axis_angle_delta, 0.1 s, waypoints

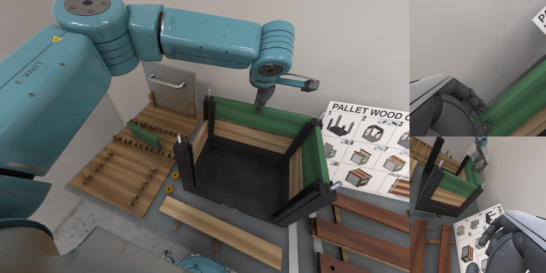R 399 -499 339, 0 0 -100, 64 76 0, 19, tips 17 23 106, 17 71 107, 6 44 74. L 587 1 264, 1 -2 -100, -100 -3 -1, 8, tips 16 -35 124, 24 -58 126, 7 -59 125. Base. Head 20 49. Camera 171 27 560, 62 23 -75, 35 -94 0

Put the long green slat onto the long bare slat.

right position: -0.1 0.0 0.1; gripper: 1.9; thumb: 0.0 0.0 0.1; index: 0.0 0.0 0.0; middle: 0.0 0.0 -0.1
left position: -0.1 0.0 -0.8; rotation: -0.67 -0.70 -0.26 0.1; gripper: 0.0; thumb: 0.0 0.1 0.0; index: 0.0 0.1 0.0; middle: 0.0 0.1 0.0
base: 0.0 0.1 0.0
head: -1.1 0.2
